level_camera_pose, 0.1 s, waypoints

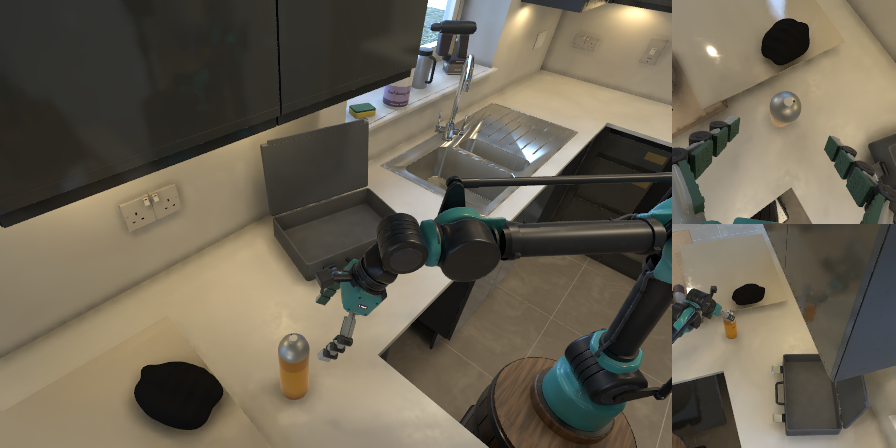R 7 637 441, -47 88 -3, -6 0 100, 116. Camera 864, 4 64 76, 100 -6 0
R502659360453588497494500600116

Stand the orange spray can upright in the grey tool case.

R499664360453588497494500600104
